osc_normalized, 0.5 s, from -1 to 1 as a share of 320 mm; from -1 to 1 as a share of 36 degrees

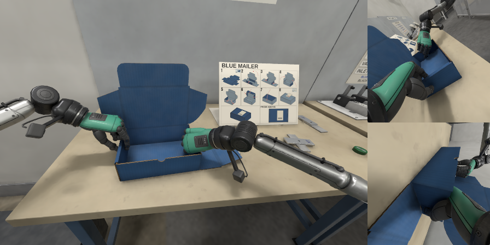R 614 -122 27, 78 -4 -62, -2 100 -9, 0, tips 15 40 124, 17 51 125, 6 45 62, -10 43 56, -22 42 51. L 591 111 53, 2 -24 -97, -5 97 -24, 1, tips 15 -38 123, 16 -62 125, 7 -46 63, -10 -42 56, -22 -42 51. Base. Camera 224 -16 376, 83 -16 -54, -16 -99 5

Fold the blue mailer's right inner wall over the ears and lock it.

[0.000, 0.000, 0.000, 0.000, 0.000, 0.000, 1.00, 0.000, 0.000, 0.000, 0.000, 0.000, 0.000, 0.000, 0.000, 0.000, 0.000, 0.000, 0.000, 0.000, 0.000, 0.000, -0.006, -0.095, 0.147, 0.422, 0.073, 0.335, 0.44, -0.001, 0.060, 0.004, -0.001, -0.039, 0.000, -0.003, 0.007, 0.025, 0.001, 0.006, 0.024, 0.001, 0.006, 0.015, 0.000, 0.000, 0.000]
